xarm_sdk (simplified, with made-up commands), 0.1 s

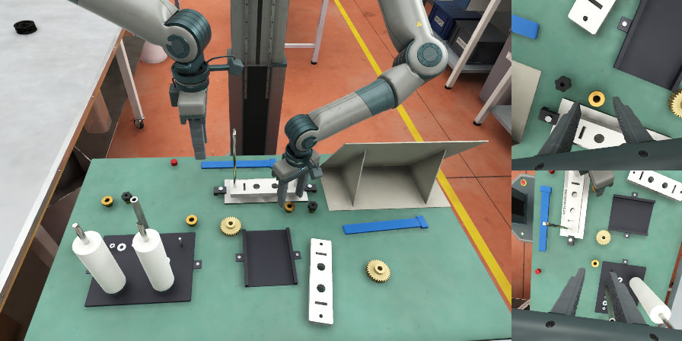R 562 -181 1081, 0 1 -100, 100 0 0, 42. L 522 62 823, 0 0 -100, 50 -87 0, 58. Base. Camera 1111 -111 1602, -67 7 -74, 7 100 4
right.set_servo_cartesian([562.0, -181.3, 1081.2, -179.9, -0.5, 89.9])
right.set_gripper_position(279)
left.set_servo_cartesian([522.0, 62.2, 823.2, -179.9, -0.2, 29.9])
left.set_gripper_position(385)
base.move(0.0, 0.0, 0.0)

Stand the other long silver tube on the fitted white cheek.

right.set_servo_cartesian([590.6, -246.6, 1077.5, -180.0, -0.2, 89.9])
left.set_servo_cartesian([522.5, 61.7, 820.9, -179.9, 0.0, 29.8])
